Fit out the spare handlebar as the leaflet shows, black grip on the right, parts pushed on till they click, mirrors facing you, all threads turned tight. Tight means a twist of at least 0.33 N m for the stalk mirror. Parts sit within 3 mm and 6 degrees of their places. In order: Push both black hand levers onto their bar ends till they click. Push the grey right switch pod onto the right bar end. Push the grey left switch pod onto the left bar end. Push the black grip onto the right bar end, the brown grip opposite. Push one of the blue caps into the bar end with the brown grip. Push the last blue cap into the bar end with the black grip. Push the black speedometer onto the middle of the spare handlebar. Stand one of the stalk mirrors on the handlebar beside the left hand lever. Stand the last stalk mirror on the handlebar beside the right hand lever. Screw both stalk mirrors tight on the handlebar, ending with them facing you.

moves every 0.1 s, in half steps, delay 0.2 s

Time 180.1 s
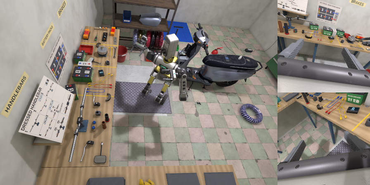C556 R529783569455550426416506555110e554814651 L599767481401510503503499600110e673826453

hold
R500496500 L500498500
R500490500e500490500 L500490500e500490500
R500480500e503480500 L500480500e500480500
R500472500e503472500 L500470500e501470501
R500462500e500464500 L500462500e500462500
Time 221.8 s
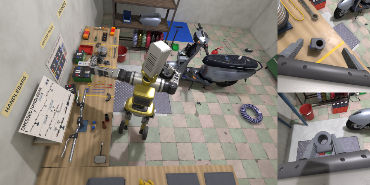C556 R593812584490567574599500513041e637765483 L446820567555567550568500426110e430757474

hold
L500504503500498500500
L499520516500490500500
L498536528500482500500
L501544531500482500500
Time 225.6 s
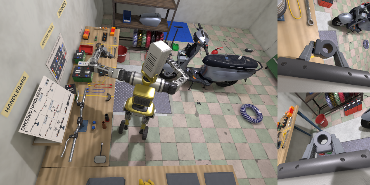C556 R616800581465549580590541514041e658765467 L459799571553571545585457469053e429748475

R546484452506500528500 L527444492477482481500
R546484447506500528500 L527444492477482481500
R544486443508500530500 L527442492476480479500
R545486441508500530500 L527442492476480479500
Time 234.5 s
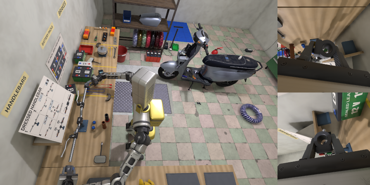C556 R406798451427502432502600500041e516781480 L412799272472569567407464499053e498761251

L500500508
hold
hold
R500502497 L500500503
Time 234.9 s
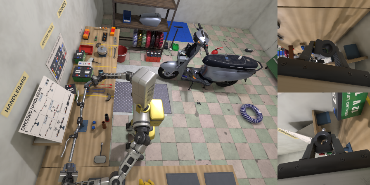C556 R406798451427501432502600500041e516781480 L411801276473570566406465499053e498762251

R498502493 L500502508
R500502483499500499500 L499500518
R500500477 L500500523
R501500484 L502500516
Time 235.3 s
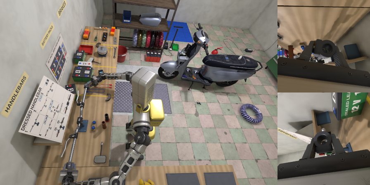C556 R406798449427501432502600500041e516781479 L411801278473570566406465499053e498762251

hold
hold
hold
R498500473 L499500524500500497500
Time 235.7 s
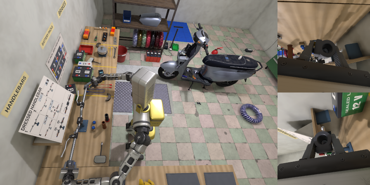C556 R406798447427501432502600499041e517782479 L411801280473570566406465499053e498763251

R499500446 L500500552500500492500
R500500436 L500500564500500483500
R500500436 L500500564501500479500
R499502438 L500500564501500476500
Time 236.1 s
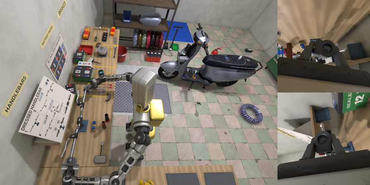C556 R406798438427501432502600499041e517783478 L411801289477572566404471498053e496763253

R497500436 L503500564501500476500
R499500435 L501498562500500477500
R497500436 L501500562501500479500
R499500435 L500500564501500482500
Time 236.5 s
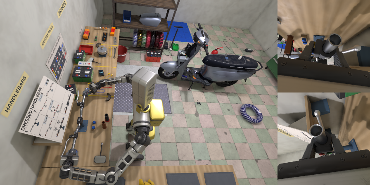C556 R406798424427501432502600499041e517786476 L412801303490574566401488498053e489762259

R497500439 L500500561501500487500
R499500446 L500500552500500494500
R498500459 L499500541
R498500470 L499500530501500499500
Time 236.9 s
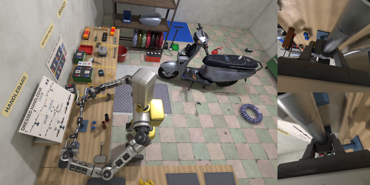C556 R407798411427501432502600499041e514788473 L412801316498575566400498498053e484763264

R498502476 L499500521
R498502479 L499500518
R499502475500496500500 L499500524503502500500
R499502469 L498500531
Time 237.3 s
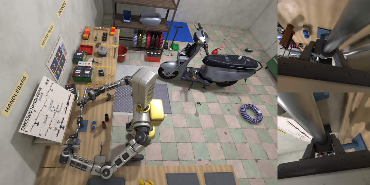C556 R407798407426501433502600500041e513789472 L412801320498575566400499498053e483763266

R499502463 L499500535504504501500
hold
hold
R498502482 L499500518
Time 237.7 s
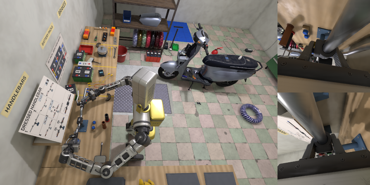C556 R407798407426502433502600500041e513789472 L412801320498575566400499498053e482763266

R497502497500496500500 L500500503501502501500
R497502500 L500500500
R497502500500498500520 L499502499500500500520
hold
hold
